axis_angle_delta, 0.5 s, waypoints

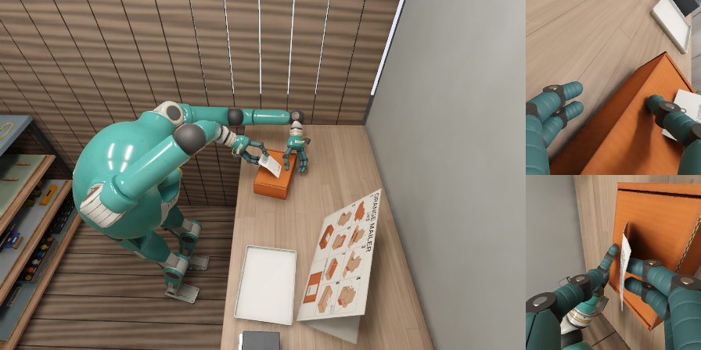R 468 212 153, 83 7 -55, -54 -9 -83, 20, tips 0 -19 145, 12 18 146, -12 19 146. L 605 251 61, 9 -80 -59, -72 -46 52, 67, tips 0 45 146, 12 -39 147, -12 -40 147. Base. Camera 628 -643 1030, -12 65 -75, 98 18 -1

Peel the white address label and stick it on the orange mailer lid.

right position: 0.2 0.0 -0.6; gripper: 2.0; thumb: 0.0 0.0 0.0; index: 0.0 0.0 0.1; middle: 0.0 0.0 0.0
left position: -0.2 -0.2 1.6; rotation: 0.09 -0.08 -0.99 3.5; gripper: 5.8; thumb: 0.0 -0.9 0.0; index: 0.0 0.0 0.0; middle: 0.0 0.0 0.0
base: 0.0 0.0 0.0
